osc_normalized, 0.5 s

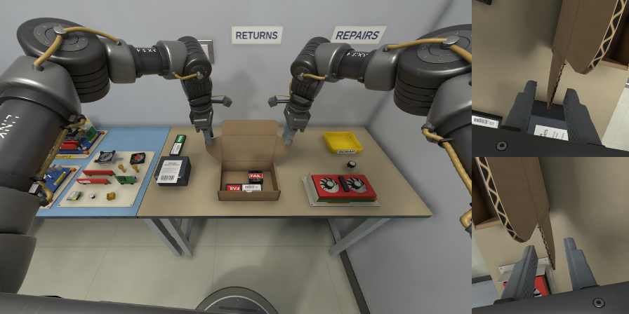R 648 -148 201, -1 9 -100, 100 7 0, 32. L 628 138 200, 0 -9 -100, -100 -7 0, 32. Base. Head 4 47. Camera 130 6 640, 68 5 -73, 7 -100 0

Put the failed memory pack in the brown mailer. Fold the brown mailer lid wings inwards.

[-0.002, 0.006, -0.061, 0.000, 0.000, 0.000, 0.42, 0.000, -0.004, -0.062, 0.000, 0.000, 0.000, 0.41, 0.000, 0.000, 0.000, 0.000, 0.000]
